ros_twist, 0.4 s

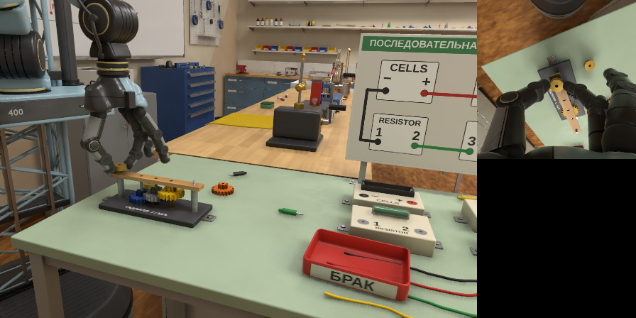R 579 -1 916, -1 0 -100, 3 100 0, 23, tips 0 -24 176, 30 95 176, 0 22 178, -30 96 176. Camera 1235 -384 1148, -62 73 -29, 76 65 3

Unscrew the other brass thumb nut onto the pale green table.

twist: {linear: {x: 0.000, y: -0.002, z: 0.002}, angular: {x: 0.02, y: 0.00, z: 1.90}}
gripper: {position: 0.008}
thumb: {thumb_x: 0.000, thumb_y: 0.000, thumb_z: 0.000}
index: {index_x: 0.000, index_y: 0.000, index_z: 0.000}
middle: {middle_x: 0.000, middle_y: 0.000, middle_z: 0.000}
ring: {ring_x: 0.000, ring_y: 0.000, ring_z: 0.000}
